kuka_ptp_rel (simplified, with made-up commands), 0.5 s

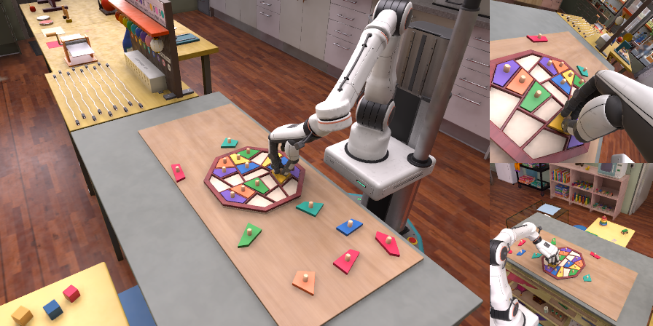R joints -24 2 116 -67 90 91, 508 38 55, 2 -5 -100, 21 -98 6, 2, tips 21 52 176, 34 75 178, 9 77 178, -14 58 86, -30 57 78. Torso joints 376. Base. Camera 1097 796 797, -41 -69 -60, -85 52 -1

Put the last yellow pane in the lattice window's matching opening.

PTP_REL {A1 -0.11, A2 0.33, A3 0.59, A4 0.03, A5 -0.72, A6 0.94}
GRIP(0.0)
